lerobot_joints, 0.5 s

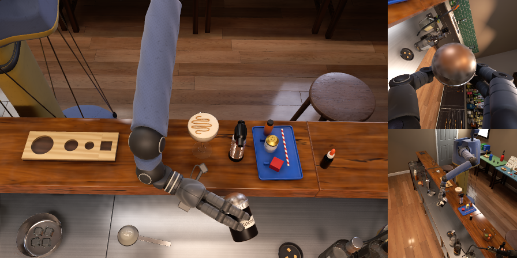R joints 100 23 112 93 44 -65 -135, 664 -1044 374, 79 -55 -28, -2 -48 88, 61, tips 0 -42 176, 15 41 178, -15 41 178. Torso joints 895. Base. Camera 489 -1340 1308, 10 53 -84, 98 -19 0
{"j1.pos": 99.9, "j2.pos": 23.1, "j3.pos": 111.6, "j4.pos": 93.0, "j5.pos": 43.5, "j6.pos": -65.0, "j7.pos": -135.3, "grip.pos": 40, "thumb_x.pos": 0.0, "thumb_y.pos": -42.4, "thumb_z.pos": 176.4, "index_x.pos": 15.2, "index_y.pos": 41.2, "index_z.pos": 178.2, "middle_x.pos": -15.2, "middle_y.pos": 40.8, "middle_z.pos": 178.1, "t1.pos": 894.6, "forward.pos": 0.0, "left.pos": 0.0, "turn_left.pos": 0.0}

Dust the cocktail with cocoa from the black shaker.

{"j1.pos": 112.7, "j2.pos": 9.9, "j3.pos": 118.8, "j4.pos": 109.5, "j5.pos": 0.7, "j6.pos": -62.7, "j7.pos": -143.0, "grip.pos": 30, "thumb_x.pos": 0.0, "thumb_y.pos": -21.8, "thumb_z.pos": 171.6, "index_x.pos": 15.2, "index_y.pos": 24.7, "index_z.pos": 175.2, "middle_x.pos": -15.2, "middle_y.pos": 24.5, "middle_z.pos": 175.2, "t1.pos": 895.4, "forward.pos": -0.1, "left.pos": 0.0, "turn_left.pos": 0.0}
